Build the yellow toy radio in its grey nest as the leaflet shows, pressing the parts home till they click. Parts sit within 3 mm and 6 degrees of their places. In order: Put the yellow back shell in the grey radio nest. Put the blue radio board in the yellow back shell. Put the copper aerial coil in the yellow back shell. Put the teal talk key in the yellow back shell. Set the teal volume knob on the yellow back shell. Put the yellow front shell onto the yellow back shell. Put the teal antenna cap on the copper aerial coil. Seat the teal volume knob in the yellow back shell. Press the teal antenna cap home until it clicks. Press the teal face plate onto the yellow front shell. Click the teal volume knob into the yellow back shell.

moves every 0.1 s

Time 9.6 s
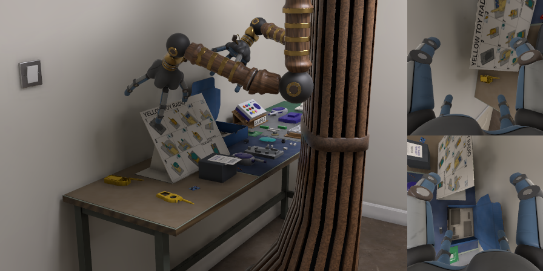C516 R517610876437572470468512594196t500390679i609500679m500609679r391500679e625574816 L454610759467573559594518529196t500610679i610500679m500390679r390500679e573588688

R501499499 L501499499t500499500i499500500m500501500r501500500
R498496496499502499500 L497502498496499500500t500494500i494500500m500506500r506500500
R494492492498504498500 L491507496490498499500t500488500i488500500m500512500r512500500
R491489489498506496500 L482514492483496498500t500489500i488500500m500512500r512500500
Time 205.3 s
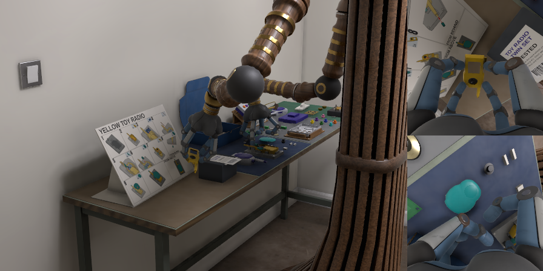C516 R567692879521596484462493408086t500535622i535500632m500640660r466500632e627615818 L491663754468593515566511574064t500540678i544498678m503456678r461501678e529577642

L537486546502511498500e487513526
L538489545502512499500t501487495i478511491e487514528
L539492545502514499500t501487495e487514530
L540494544501515499500t501487495i478512491m492521492e486514533
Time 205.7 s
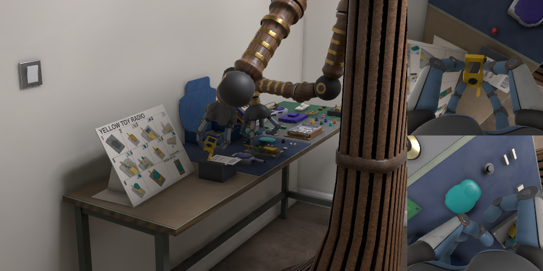C516 R567692879521596484462493408086t500535622i535500632m500640660r466500632e627615818 L508659774473593523579508560064t500540678i544498678m503456678r461501678e523583654

L541496543500517499500t501487495
Rm500501499 L543498542499520500500t501487495
L543501541499523501500t502487495
L542503541498526502500t502487495e481507547
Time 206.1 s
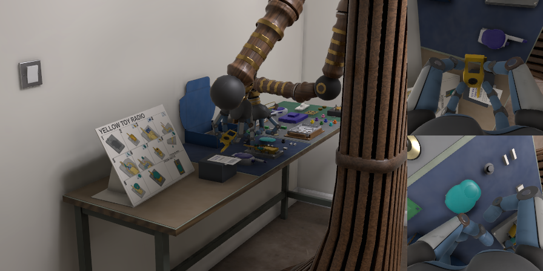C516 R567692879521596484462493408086t500535622i535500632m499640661r466500632e628615818 L527658793481594529594509534064t500540678i544498678m503456678r461501678e517589672

L540504539496528502500t502487495i477513490e479504551
L537505536495529503500t502487495m491521492
L533506532495529503500t502487495
L529506528494530504500t502487495
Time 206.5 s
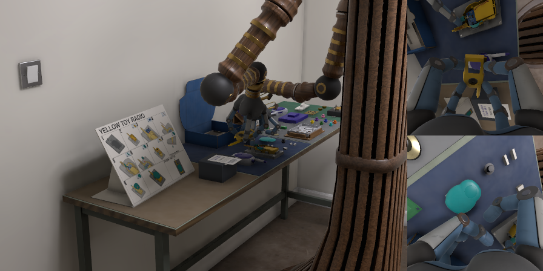C516 R567692879521596484462493408086t500535622i535500632m499640661r466500632e628615818 L543661809489595528598514490064t500540678i544499678m503457678r461501678e509590694

L526506525493530504500t502487495e483492553
L523506523492529503500t502487495e484489553
L520506521492529503500t502487495e486487551
Rm500501499 L518506520492530503500t502487495m490521492e489485550
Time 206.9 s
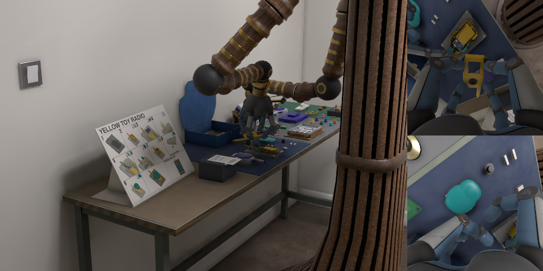C516 R567692879521596484462493408086t500535622i535500632m499640661r466500632e628615818 L553664819494598519582516446064t500540678i544499678m503457678r461501678e503586718

L516506519492530502500t502487495e491483550
L516506518492529502500t502487495e494482550
L514506518492529501500t502487495
L514507517491529500500t502487495
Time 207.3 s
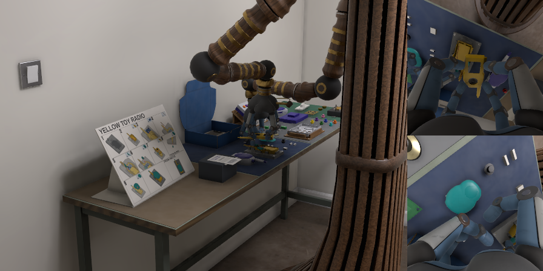C516 R567692879521596484462493408085t500535622i535500632m499640661r466500632e628615818 L560667827497600508549508413064t500540678i544499678m503456678r461501678e501578740

L512508518492525500500t502487495
L510510519495516500500t502487495
L508512518498508500500t502487495
L506511516500503500500t502487495e510499519
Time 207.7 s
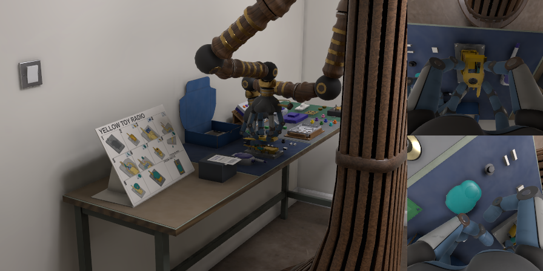C516 R567692879521596484462493408085t500535622i535500632m499640661r466500632e628615818 L565672836498600499524500403065t500540678i544499678m502456678r461501678e505575756

L504507510t502487495e506499512
L501503504t502487495e503501504
L500500500t502487495
Lt502487494
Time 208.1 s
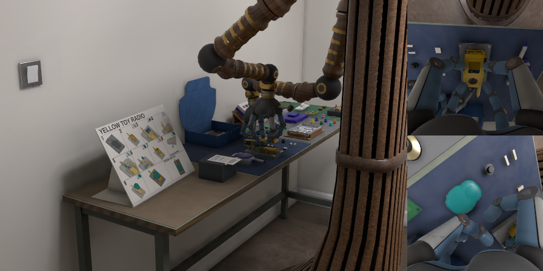C516 R567692879521596484462493408085t500535622i535500632m499639661r466500632e628615818 L566674839498600499523500403065t500540678i544499678m502456678r461501678e507575759

Lt502487495m490521491
Lt502487495
Lt502487495
L500500498t502487495r515488493
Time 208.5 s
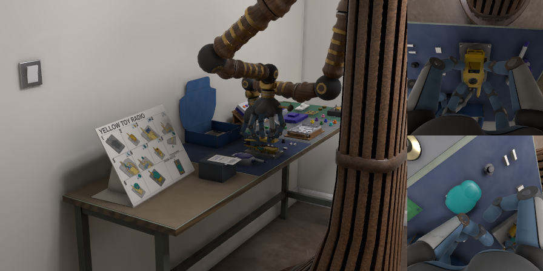C516 R567692879521596484462493408085t500535622i535500632m499639661r466500632e628615818 L566674839498600500523500403065t500541678i544499678m502456678r461501678e507575759

L500500497t502487495
Lt502487495
Lt502487495
L500499499t502487495
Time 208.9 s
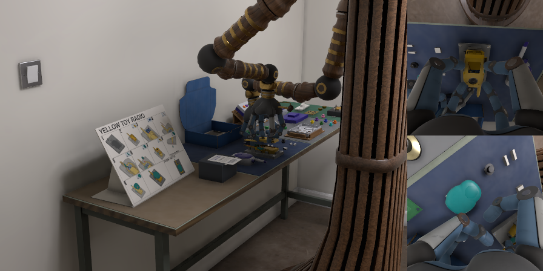C516 R567692879521596484462493408085t500535622i535500632m499639661r466500632e628615818 L566674838498600500523500403065t500541678i544499678m502456678r461501678e507575759

Lt502487495
R501500499 L500502499t502487495
L501504498501500501500t502487495
R501500499 L502505498502500502500t502487495
